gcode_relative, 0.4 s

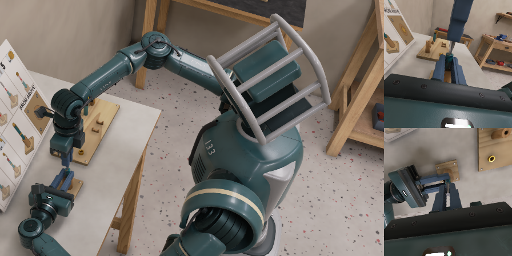R 491 38 1006, -1 0 -100, 1 -100 0, 9. L 488 45 950, 1 -100 0, -100 -1 0, 14. Base. Camera 112 881 2048, 6 -73 -68, -95 -24 18

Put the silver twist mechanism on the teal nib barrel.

T1 G91 G1 X0.2 Y0.0 Z-10.3 A0.0 B0.0 C0.0 S0.0
T2 G91 G1 X0.0 Y0.0 Z0.0 A0.0 B0.0 C0.0 S0.0
